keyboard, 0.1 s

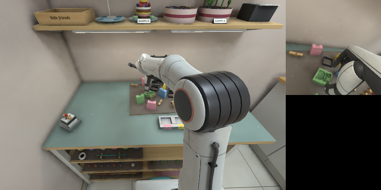R 59 528 679, -7 100 6, 58 -1 81, 44, tips 21 22 177, 22 112 178, 9 62 106, -14 57 94, -30 55 85. Base. Camera 621, 0 66 75, 100 0 0

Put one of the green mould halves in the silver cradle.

-
